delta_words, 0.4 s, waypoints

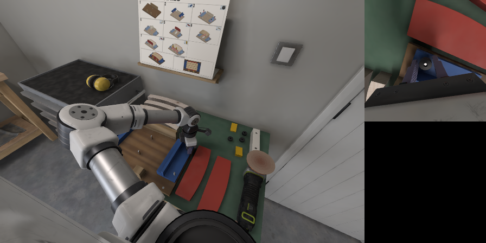R 33 617 425, 0 100 0, 17 0 -99, 38. Base. Head 22 45. Camera 664, 0 71 71, 100 0 0

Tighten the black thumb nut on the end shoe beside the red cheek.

R right 0 close 20 B500500500 E500500
